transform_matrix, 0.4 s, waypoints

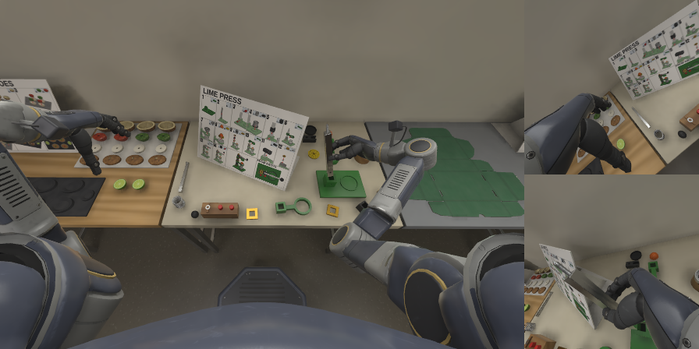R 512 -234 178, -10 86 -50, 97 -2 -23, 14, tips 14 30 124, 23 59 125, 7 60 125, -10 43 56, -22 41 51. L 399 364 337, 0 0 -100, -99 17 0, 96, tips 15 12 123, 21 -106 124, 4 -106 125, -13 -107 122, -28 -104 102. Base. Head 0 58. Camera 103 0 701, 53 0 -85, 0 -100 0
right matrix: 0.212 0.972 -0.100 0.512 0.505 -0.022 0.863 -0.234 0.837 -0.233 -0.496 0.178; gripper: 0.014; thumb: 0.014 0.030 0.124; index: 0.023 0.059 0.125; middle: 0.007 0.060 0.125; ring: -0.010 0.043 0.056; little: -0.022 0.041 0.051
left matrix: -0.170 -0.985 -0.004 0.399 -0.985 0.170 -0.004 0.364 0.005 0.004 -1.000 0.337; gripper: 0.096; thumb: 0.015 0.012 0.123; index: 0.021 -0.106 0.124; middle: 0.004 -0.106 0.125; ring: -0.013 -0.107 0.122; little: -0.028 -0.104 0.102
base: 0.000 0.000 0.000
head: 0.001 1.011

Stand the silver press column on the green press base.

right matrix: 0.227 0.969 -0.098 0.515 0.456 -0.017 0.890 -0.253 0.860 -0.246 -0.446 0.169; gripper: 0.000; thumb: 0.018 0.052 0.117; index: 0.022 0.049 0.122; middle: 0.006 0.049 0.120; little: -0.021 0.041 0.051
left matrix: -0.170 -0.985 -0.004 0.399 -0.985 0.170 -0.004 0.364 0.005 0.003 -1.000 0.337
